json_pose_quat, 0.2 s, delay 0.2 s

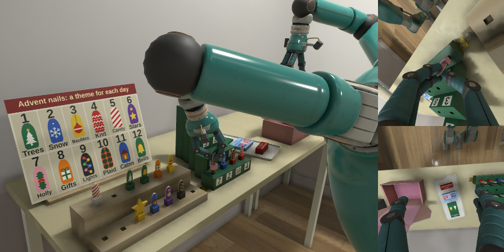R 392 -197 296, 0 0 -100, 0 100 0, 126, tips 0 -75 146, 12 74 147, -12 74 147. L 427 177 98, -8 -43 -90, 71 61 -35, 0, tips 0 7 145, 12 -6 147, -12 -4 145. Base. Camera -59 794 449, 66 -68 -32, -71 -70 4
{"right": {"position": [0.392, -0.197, 0.296], "rotation": [0.000, 0.000, 1.000, 0.000], "gripper": 0.126, "thumb": [0.000, -0.075, 0.146], "index": [0.012, 0.074, 0.147], "middle": [-0.012, 0.074, 0.147]}, "left": {"position": [0.427, 0.177, 0.098], "rotation": [0.048, 0.381, 0.897, -0.218], "gripper": 0.000, "thumb": [0.000, 0.007, 0.145], "index": [0.012, -0.006, 0.147], "middle": [-0.012, -0.004, 0.145]}, "base": [0.000, 0.000, 0.000]}

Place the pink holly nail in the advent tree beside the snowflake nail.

{"right": {"position": [0.393, -0.197, 0.296]}, "left": {"position": [0.428, 0.178, 0.085], "thumb": [0.000, 0.002, 0.143], "index": [0.012, 0.000, 0.144], "middle": [-0.012, -0.003, 0.145]}}
